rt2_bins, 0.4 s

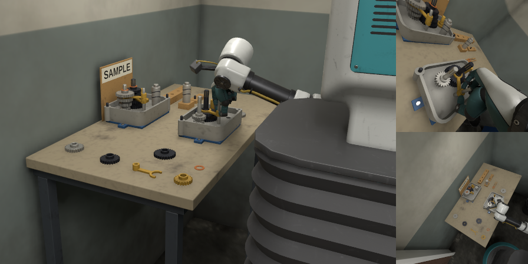R 398 -425 860, -4 -4 -100, 57 -82 1, 9, tips 17 30 107, 18 62 108, 7 45 63, -10 44 56, -22 42 51. Base. Camera 3 692 1261, 36 -86 -36, -92 -40 4

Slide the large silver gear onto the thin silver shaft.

0 129 129 178 128 128 130 207 128 123 128 127 134 128 128 127 135 128 126 134 128 127 132 128 128 128
